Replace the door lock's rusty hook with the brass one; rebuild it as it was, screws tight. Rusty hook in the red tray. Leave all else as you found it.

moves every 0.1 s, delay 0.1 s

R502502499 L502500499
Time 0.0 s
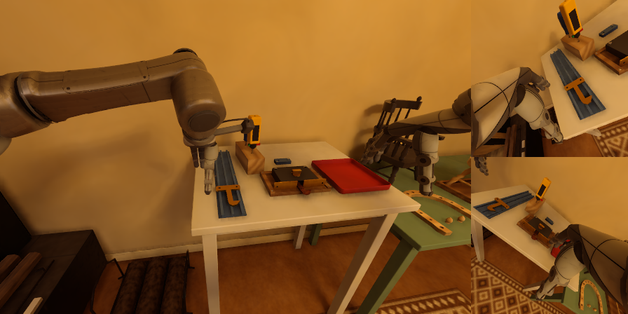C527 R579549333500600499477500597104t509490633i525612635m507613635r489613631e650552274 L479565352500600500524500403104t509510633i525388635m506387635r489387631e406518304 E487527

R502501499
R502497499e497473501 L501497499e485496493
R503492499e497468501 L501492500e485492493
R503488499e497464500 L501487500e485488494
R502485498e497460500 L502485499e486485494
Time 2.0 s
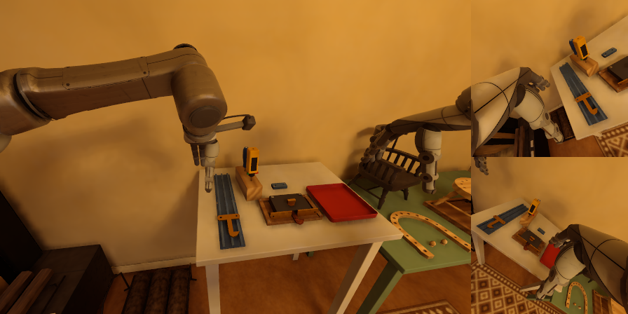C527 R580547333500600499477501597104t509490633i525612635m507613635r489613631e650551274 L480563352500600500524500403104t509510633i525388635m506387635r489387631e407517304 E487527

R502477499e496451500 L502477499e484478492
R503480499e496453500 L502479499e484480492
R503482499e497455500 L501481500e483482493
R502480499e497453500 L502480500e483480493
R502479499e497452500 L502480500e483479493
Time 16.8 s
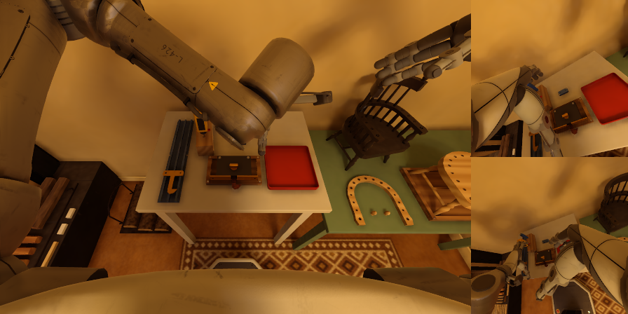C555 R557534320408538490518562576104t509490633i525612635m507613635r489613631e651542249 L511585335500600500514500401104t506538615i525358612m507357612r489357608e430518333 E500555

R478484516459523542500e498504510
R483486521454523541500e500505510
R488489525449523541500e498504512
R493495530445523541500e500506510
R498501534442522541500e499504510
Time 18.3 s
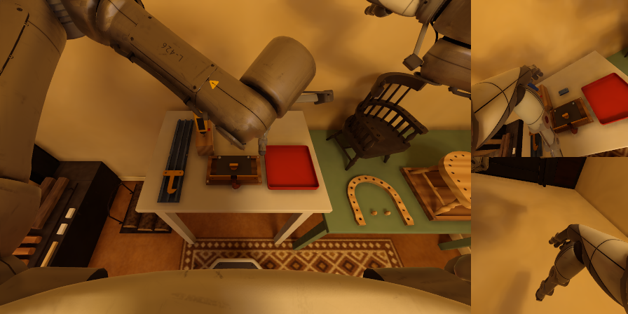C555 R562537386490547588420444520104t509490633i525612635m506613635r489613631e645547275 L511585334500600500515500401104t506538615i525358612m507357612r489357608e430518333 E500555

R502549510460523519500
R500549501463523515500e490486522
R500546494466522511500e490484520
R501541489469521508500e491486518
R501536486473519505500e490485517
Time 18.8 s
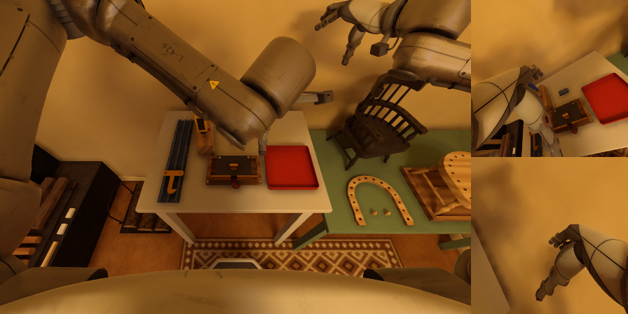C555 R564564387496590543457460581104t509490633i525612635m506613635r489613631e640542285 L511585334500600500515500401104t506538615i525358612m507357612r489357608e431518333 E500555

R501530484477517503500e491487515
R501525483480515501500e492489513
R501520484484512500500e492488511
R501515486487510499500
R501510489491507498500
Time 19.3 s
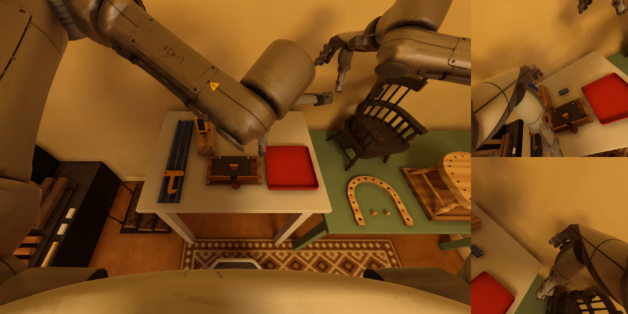C555 R565578378498600508484492598104t509490633i525612635m506613635r489613631e637537290 L511585334500600500514500401104t506538615i525358612m507357612r489357608e431518333 E500555

R500506492494505499500
R499504496497502499500
R499501498
hold
R499500499500500500500
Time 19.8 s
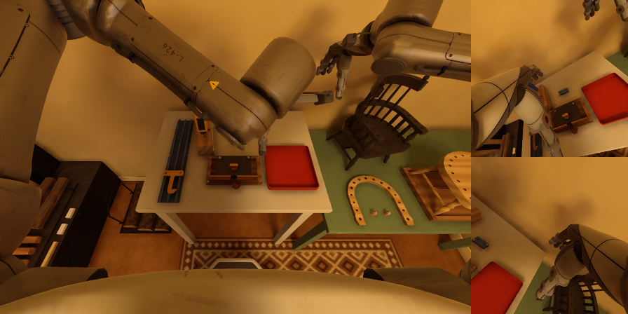C555 R566580376500600500489500599104t509490633i525612635m506613635r489613631e636537291 L511585334500600500514500401104t506538615i525358612m507357612r489357608e431518333 E500555

hold
Re499489500
Re497477499
Re497473498
Re496473498
Re495472498
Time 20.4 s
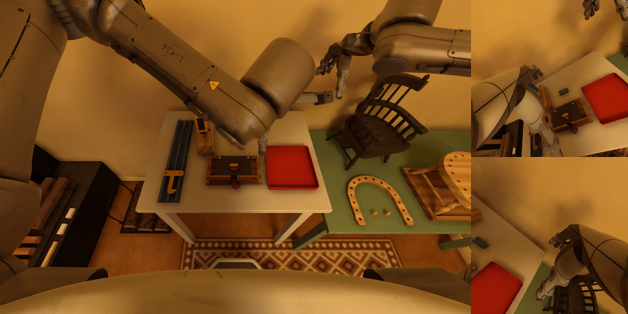C555 R566580376500600500489500599104t509490633i525612635m506613635r489613631e635528290 L511585334500600500515500401104t506538615i525358612m507357612r489357608e431518333 E500555

Re494473498
Re494475498
R495500499t500503501i500497501m500497500r500497500e493480501 L499504499
R487501499t501506501i500494501m500493500r500493500e492491508 L499513499
R476503500t501509500i500491500m500490500r500491500 L499526499
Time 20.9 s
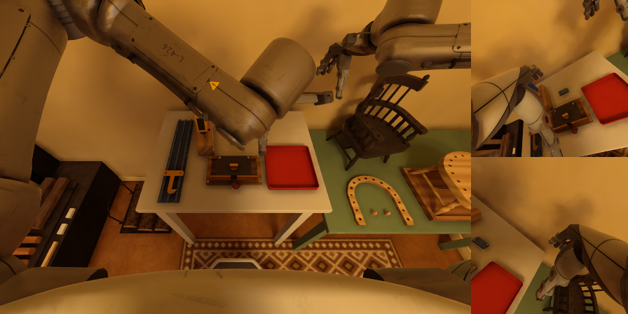C555 R565580376500600500489500599103t509491633i525611635m506611635r489611631e633518290 L511586334500600500515500401104t506538615i525358612m507357612r489357608e431519334 E500555

R464504502t502510500i500490500m500489500r500490500 L498538499
R455505503t502509500i500491499m500490500r500490500 L498547499
R449506503t501504500i500496500m500495500r500495500 L498553499
R446506503t501504500i500496500m500496500r500496500e468499536 L498553499e506532504
R445506503t500508500i500497500e465498535 L499550498e506528503
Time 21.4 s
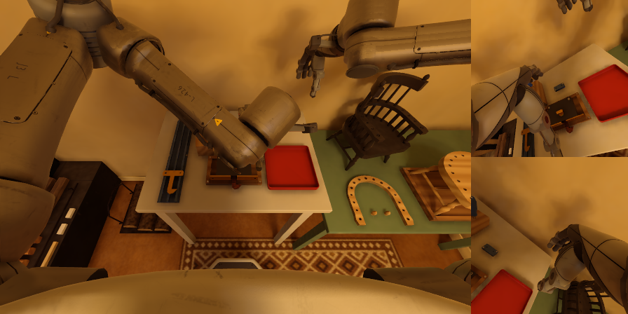C555 R545582377500600500489500599077t511504634i525598635m506597635r489598631e621520306 L511608334500600500514500401104t506538615i525358612m507357612r489357608e434537336 E500555

R446505502t500500499i500499500m500499500r500499500e462499534 L499541497
R447506502t500499500i500499500r500499500e461501532 L499530498
R446506503t500498500i500501500e459501530 L499518499
R446506503e456501528 L499508499
R446506502e456501525
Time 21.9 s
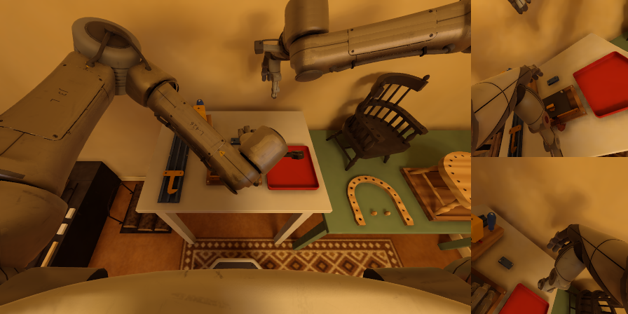C555 R520585379500600500489500599074t511506634i525595636m506596635r489596631e605522320 L511624334500600500514500401104t506538615i525358612m507357612r489357608e436546337 E500555

R446506502e454502523
R447506503e453502520
R447506503e453503517
R448508502e453503514
R450511502
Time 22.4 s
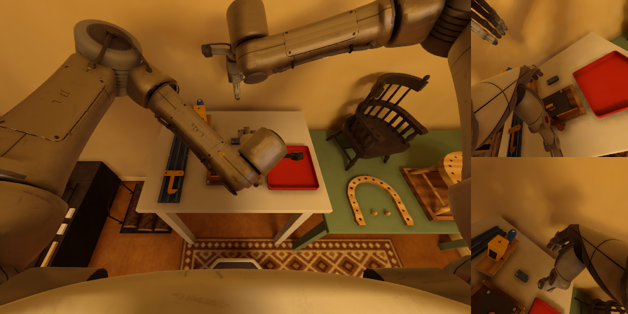C555 R490588381500600499489501599073t511506634i525596636m506596635r489596631e576524333 L511624334500600500515500401104t506538615i525358612m507357612r489357608e436546337 E500555

R453515502
R457519502
R462523502501500501500
R467525502e467513503 L500501499
R474524501
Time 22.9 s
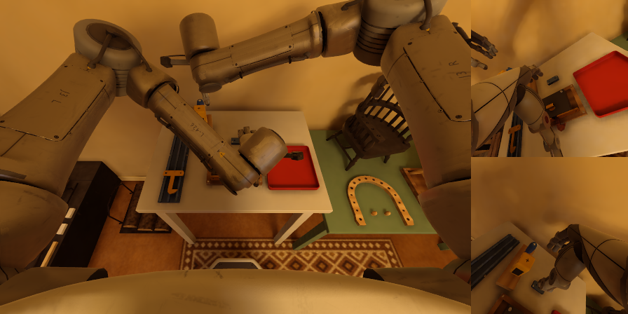C555 R467597383500600499489501599073t511506634i525596636m506596635r489596631e555532336 L511624334500600500515500401104t506538615i525358612m507357612r489357608e437546337 E500555

R482519500
R491513500e489499499
R497506499
R500501499
hold
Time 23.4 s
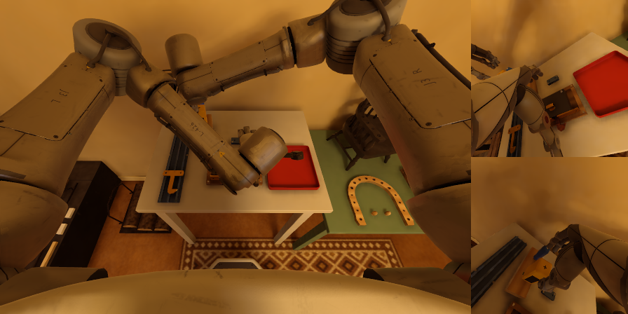C555 R460604383500600500489500599073t511506634i525596636m506596635r489596631e549534336 L511624334500600500514500401104t506538615i525358612m507357612r489357608e437546337 E500555

hold
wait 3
R501501498 L501501499
hold
hold
hold
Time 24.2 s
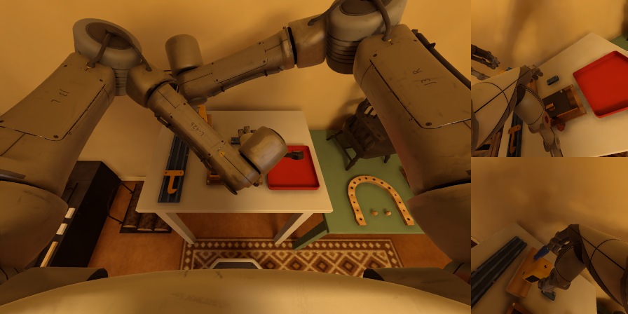C555 R461604383500600500489500599073t511506634i525596636m506596635r489596631e549534336 L511624334500600500515500401104t506538615i525358612m507357612r489357608e437546337 E500555

Le496502500
Le491517499
L501501499e487529498
Le487536496
L500501499e488534495
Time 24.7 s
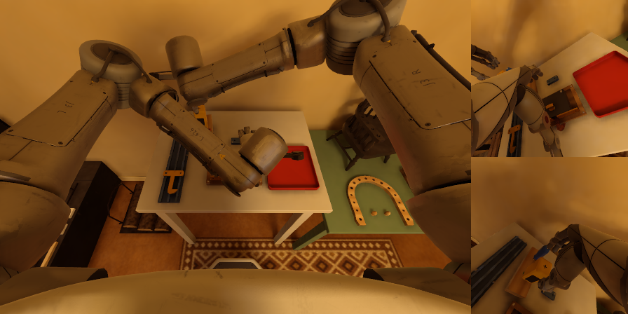C555 R461604383500600500489500599073t511506634i525596636m506596635r489596631e549534336 L511624334500600500514500401104t506538615i525358612m507357612r489357608e433558336 E500555

Le493521496
R501500498
hold
hold
hold
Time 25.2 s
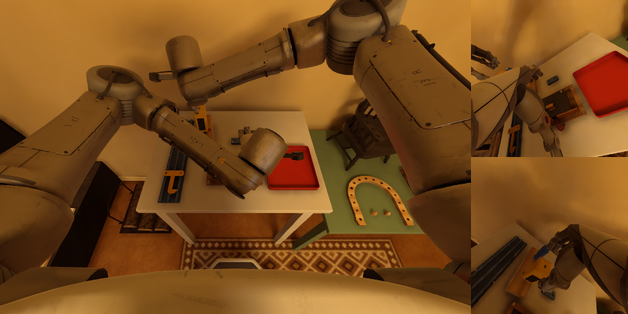C555 R461604383500600500489500599073t511506634i525596636m506596635r489596631e549534336 L511625334500600500514500401104t506538615i525358612m507357612r489357608e431565335 E500555

R500508499t500502500i500499500m500499500r500499500
R500516499t501505500i500496500m500495500r500495500
R501523499i500495500
R501526498t501505500i500495500m500495500r500495500
R501528498500499500500t501505500i500495500m500495500r500495500
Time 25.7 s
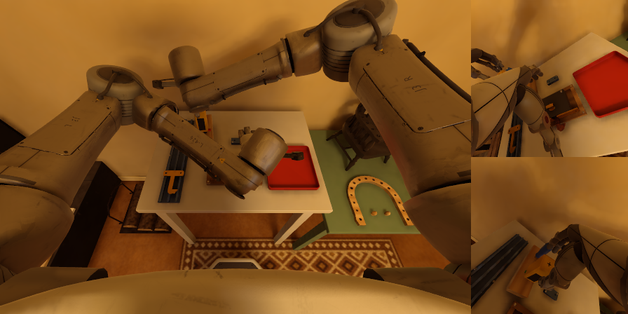C555 R461613383500600500489500599064t512511634i525591635m506591635r489591631e548540337 L511625334500600500514500401104t506538615i525358612m507357612r489357608e432565335 E500555

R500527498i500495500m500495500r500495500
R501523499t501504500i500495500m500495500r500495500
R501517499t501504500i500495500m500495500r500495500e498505501
R501509498i500495500m500495500r500495500
Rt501504500i500495500m500495500r500495500
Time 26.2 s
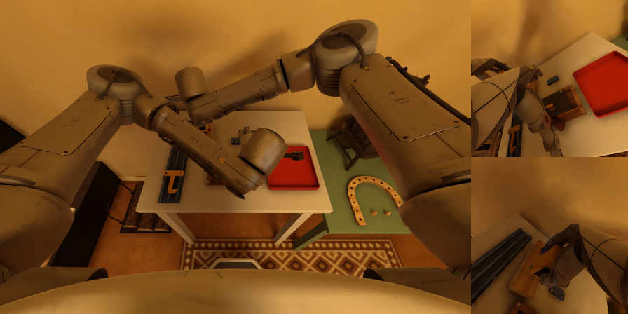C555 R461622383500600500489500599050t513517634i525584636m506583635r489583631e547546337 L511624334500600500514500401104t506538615i525358612m507357612r489357608e432564335 E500555

R500500499t501504500i500495500m500495500r500495500
Ri500495500m500495500r500495500
Rt501503500i500495500m500495500r500495500
Rt501503500i500495500m500495500r500495500
Rt500499500i500498500m501500500r500495500
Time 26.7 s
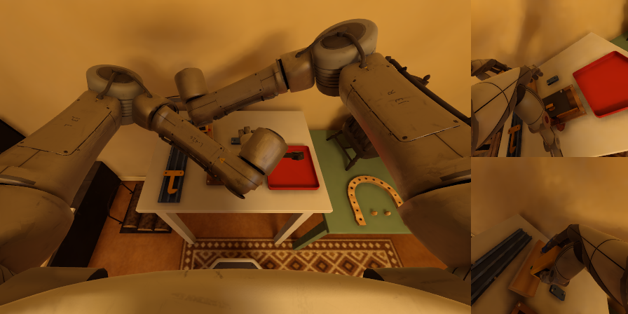C555 R461622383500600500489500599040t514521634i525577636m506576636r489576631e547546337 L511624334500600500514500401104t506538615i525358612m507357612r489357608e432564335 E500555

Rt501514498i500493499m500497499r500498500
Rt503530492i499486496m500493497r500496499
R501499499t504541486i498480493m499489496r500494498
R501491499t504538487i498479493
R500481499t504539486i498477493m500487496
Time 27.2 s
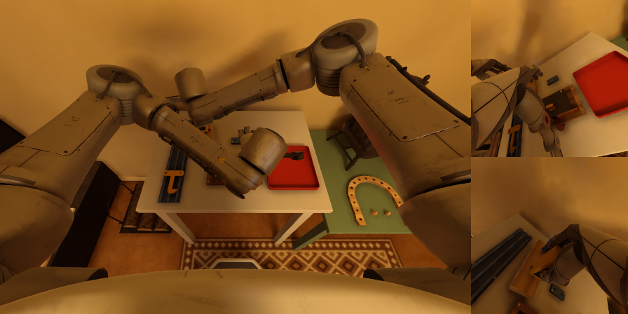C555 R461621383500600500489500599036t514523634i525575635m506576635r489575632e548545337 L511624334500600500514500401104t506538615i525358612m507357612r489357608e432564335 E500555

R500470498t504539486
R500463498t504539486e502472499
R501460499t504539486e503468498
R502463498500501500500t504539486
R507475498500506500500t504539486
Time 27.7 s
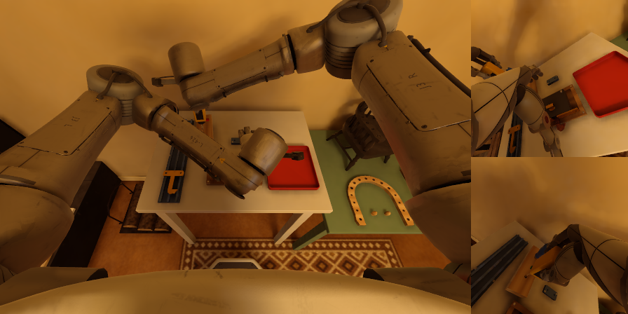C555 R461604383500600500489500599036t514523634i525575635m507575635r489575631e550534336 L511624334500600500514500401104t506538615i525358612m507357612r489357608e432565335 E500555

R512487497500511499500t504539486
R515497496500514499500t504539486
R515499496500515500500t504539486
R516500496500515500500t504539486
R516500496500514499500t504539486
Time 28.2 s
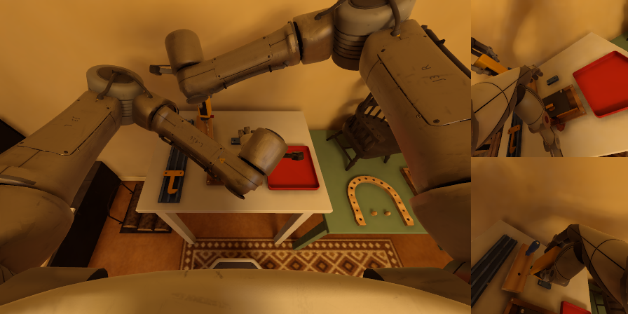C555 R468601382499600500513500599036t514523634i525575635m507575635r489575631e551532336 L511624334500600500514500401104t506538615i525358612m507357612r489357608e432565334 E500555

R516500496500514499500t504539486e499493499
R515499496500515500500t504539486e499493499
R515499496500515500500t504539486e499493499
R515499496500514499500t504539486e501495499
R516500496500514499500t504539486e499498500
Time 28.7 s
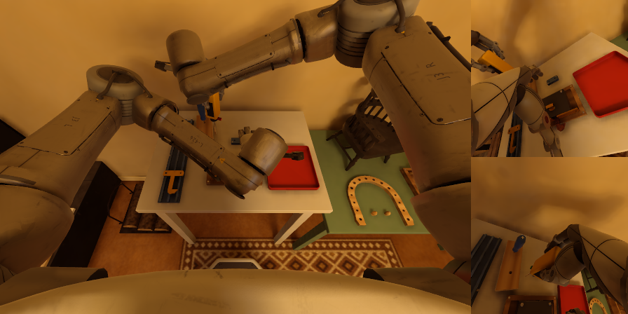C555 R476601380500600500538500593036t514523634i525575635m507575635r489575631e552530336 L511624334500600500514500401104t506538615i525358612m507357612r489357608e432564335 E500555

R516500495500514499500t504539486e501499500
R515500495500514500500t504539486e500498500
R515499496500514500500t504539486e501495499 L500501500
R515499496500515500500t504539486 L499501505e498486502
R515499496500515499500t504540486m499488496 L499501511e497474504
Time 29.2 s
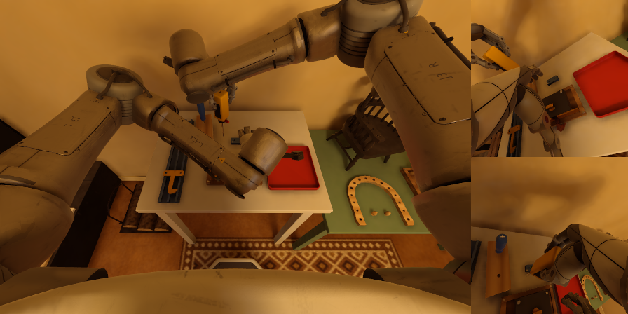C555 R484601379500600500560500580036t514523634i525575635m507575635r489575631e553530336 L511624335500600500514500401104t506538615i525358612m507357612r489357608e431563335 E500555

R515499496500514499500t504540486 L499500516e496476503
R514500496500513499500t504540486 L498501517
R511500497500511500500t504540486 L498501515
R508500497500508500500t504540486 L498501512
Rt504540486 L499500507501500500500
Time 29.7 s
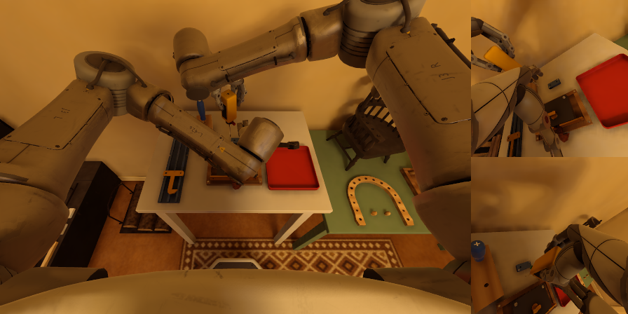C555 R490601378500600500575500566036t514523634i525575635m507575635r489575631e553531336 L510625342500600500514500401104t506538615i525358612m507357612r489357608e429558335 E500555

R502499498t504540486
Rt504540486
Rt504540486
Rt504540486
Rt504540486
Rt504540486 L500501499
Rt504540486 L497501504
Rt504540486 L494500510
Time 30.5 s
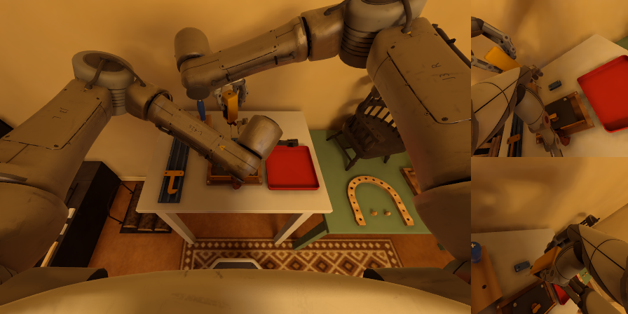C555 R491601378500600500576500564036t514523634i525575635m507575635r489575631e554531336 L510625344500600500514500401104t506538615i525358612m507357612r489357608e429558335 E500555

Rt504540486 L492500512
Rt504540486 L492500510
Rt504540486 L492501508r500499500
Rt504540486 L493501507
Rt504540486 Lr499496498
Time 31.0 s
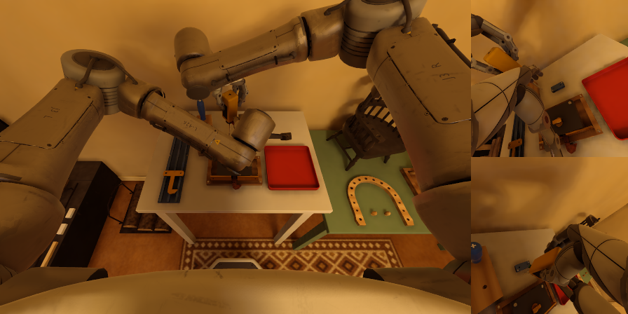C555 R491601378500600501576500565036t514523634i526575635m507575635r489575632e554531336 L506625349500600500514500401104t506538615i525358612m507357612r490360610e423557335 E500555

Rt504539486 L499500501r498496497
Rt504539486 L506500493e507492502
Rt504539486 L512502484e515497502
Rt504540486 L514510474e518507501
Rt504540486 L511519468500501500500e516513500
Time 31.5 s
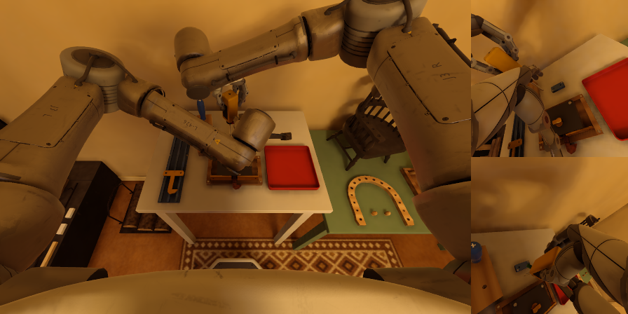C555 R491601377500600500576500565036t514523634i525575635m507575635r489575631e554531336 L508625346500600501515500401104t506538615i525358612m507357612r488356608e428559335 E500555

Rt504540486 L495525470500506500500r501501501
Rt504540486 L476523477500511500500
Rt504540486 L461515491499515500500
Rt504540486 L454506506499518500500e438479489
R502500498500497500500t504540486 L453501519500519500500e433468485
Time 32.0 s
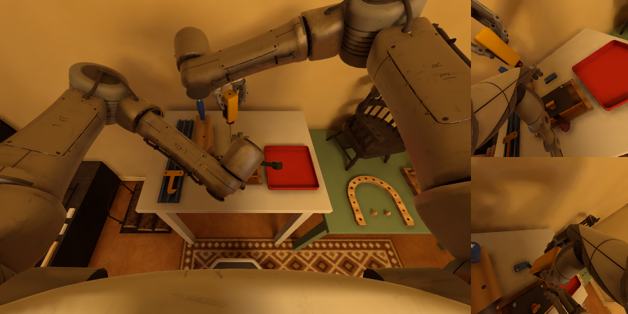C555 R491601378500600500576500565036t514523634i525575635m507575635r489575631e554531336 L501634336500600501501501400104t506538615i525358612m507357612r489357608e419563333 E500555

R507500498500493500500t504540486 L454500525500520500500
R513500497499489500500t504540486 L452500524500519500500
R517499496499486500500t504540486 L449499519500519500500
R519499496500483500500t504540486 L449498511500519500500e441470464
R519499496500482500500t504540486 L453498504500519500500e450470464
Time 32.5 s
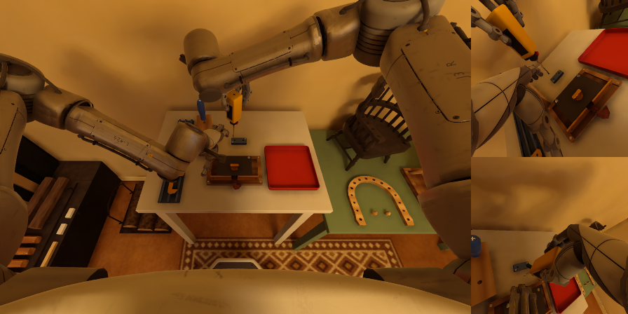C555 R496601377500600500564500577036t514523634i525575635m507575635r489575631e565529335 L474634347499600500463500407104t506538615i525358612m507357612r489357608e381548317 E500555

R520500496500481500500t503540486 L461498497500519499500e460473466
R520500495500481500500t503540486 L467498493500519499500
R517501493500481500500t503540486 L473499493499519500500
R513502490500481500500t503540485 L476498496499519500500
R509504487500481501500t503540485 L477498502500519500500
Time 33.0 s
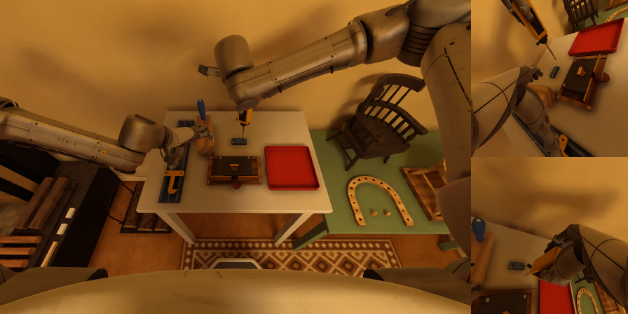C555 R504601375501600500537500593036t514523634i525575635m507575635r489575631e579529333 L457634346500600501436500423104t506538615i525358612m507357612r489357608e367541305 E500555

R506505484499482501500t503540486e521498492 L478498507500519500500
R503505482499482500500t503540486e520496492 L478498512500519500500
R503505482500481500500t503540486e518498492 L478498513499519500500
R504506482500481500500t503540485e521497491 L478498513499520500500
R504506482500481501500t503540485e519499491 L479497513500519501500
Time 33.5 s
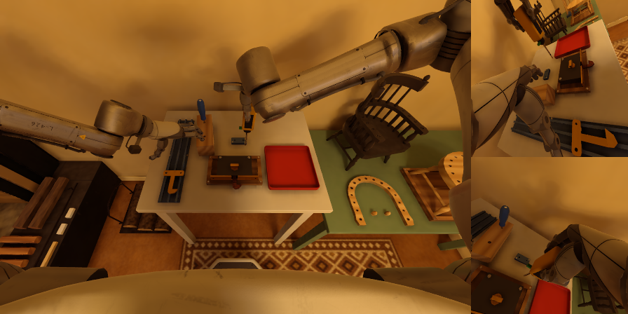C555 R507604367501600500500500600036t514523634i525575635m507575635r489575631e593530328 L443632351501600501411501454104t506538615i525358612m507357612r489357608e368525302 E500555

R503505483500483501500t503540485e519499491 L480498513500518501500
R503505485500485500500t503540485e515499492 L483498511500516501500e519482513
R502510489499490500500t503540486e509502495 L487499507499512500500e513490509
R501511494500494500500t503539486e505503498 L490500504499508500500e508494506
R500509497t503539485e502501499 Le506495504
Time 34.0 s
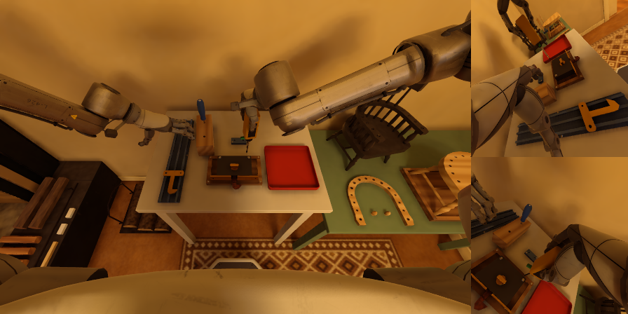C555 R507608360500600500475500597036t514523634i525575635m507575635r489575631e599533326 L434630357501600501402501480104t506538615i525358612m507357612r489357608e374519306 E500555

Rt503540485 L499501500500501501500
Rt503540485
Rt503539486
Rt503539486
Rt503539485
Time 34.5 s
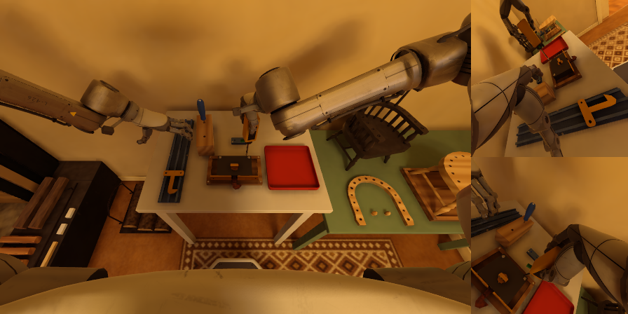C555 R507609360500600500474500597036t514523634i525575635m507575635r489575631e599533326 L433630357500600500402500482104t506538615i525358612m507357612r489357608e374518307 E500555

Rt503539485
Rt503539485
Rt503539486
Rt503539486
Rt503539486r501494499 L502500498
Rt503539486
Rt503539486
Rt503539486
Rt503539486
Rt503539486
R504501499t503539486
R510504498t503539486
